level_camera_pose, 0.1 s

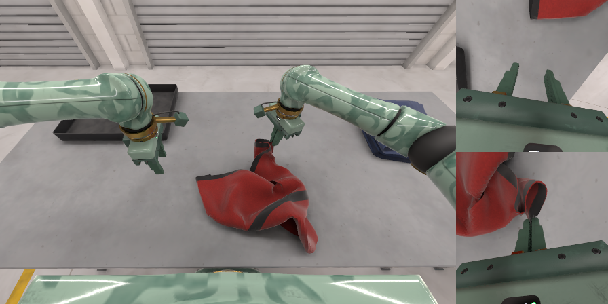R 155 457 373, -7 100 -3, -41 0 91, 3. L -183 406 259, -1 100 0, 9 0 -100, 45. Base. Head 0 54. Camera 1362, 0 81 58, 100 0 0
R539614343493600497459500591003 L454601315499600500509500400045 B500500500 E500500

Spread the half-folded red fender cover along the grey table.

R541614343493600497461500592000 E501500
